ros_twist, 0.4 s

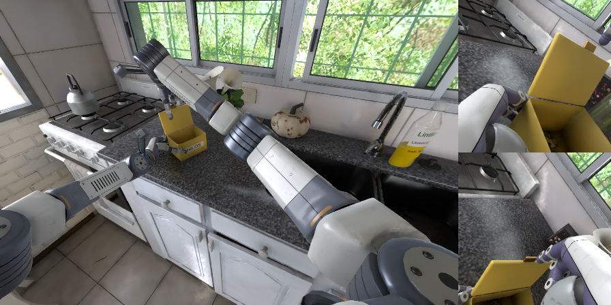R 776 -227 193, 4 -9 -100, 88 -47 8, 64, tips 15 -7 124, 15 101 125, 6 44 74, -10 40 66, -21 39 60. L 752 -207 53, 11 -93 -36, -99 -12 0, 96, tips 15 14 122, 21 -106 124, 4 -96 125, -13 -96 121, -28 -106 101. Base. Camera 122 -47 484, 67 -43 -61, -55 -84 0

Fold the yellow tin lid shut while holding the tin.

right_twist: {linear: {x: 0.017, y: -0.002, z: 0.011}, angular: {x: 0.07, y: 0.14, z: 0.67}}
right_gripper: {position: 0.064}
right_thumb: {thumb_x: 0.000, thumb_y: 0.000, thumb_z: 0.000}
right_index: {index_x: 0.000, index_y: 0.000, index_z: 0.000}
right_middle: {middle_x: 0.000, middle_y: 0.000, middle_z: 0.000}
right_ring: {ring_x: 0.000, ring_y: 0.000, ring_z: 0.000}
right_little: {little_x: 0.000, little_y: 0.000, little_z: 0.000}
left_twist: {linear: {x: 0.000, y: 0.000, z: 0.000}, angular: {x: 0.00, y: 0.00, z: 0.00}}
left_gripper: {position: 0.079}
left_thumb: {thumb_x: 0.000, thumb_y: -0.034, thumb_z: 0.005}
left_index: {index_x: 0.000, index_y: 0.022, index_z: 0.005}
left_middle: {middle_x: 0.000, middle_y: 0.020, middle_z: 0.000}
left_ring: {ring_x: 0.001, ring_y: 0.011, ring_z: 0.002}
left_little: {little_x: 0.000, little_y: -0.001, little_z: -0.001}
cmd_vel: {linear: {x: 0.000, y: 0.000}, angular: {z: 0.000}}
